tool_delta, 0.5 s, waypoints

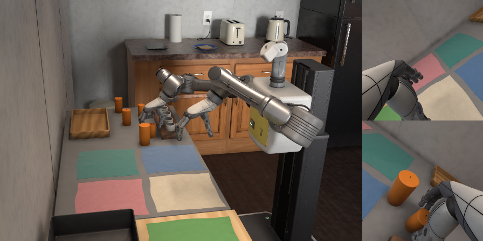R -122 793 1865, 0 100 0, -99 0 -13, 56, tips 13 15 134, 26 87 136, 6 86 135, -11 43 71. L 66 630 1414, 0 100 0, 98 0 22, 104, tips 9 10 133, 25 -112 135, 7 -113 135, -11 -113 131. Base. Camera 853, 1 38 93, 100 -3 0

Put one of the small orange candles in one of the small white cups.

R500500500500500500483t502508500i500489500m500491500r500500500 L500500500 B500500500
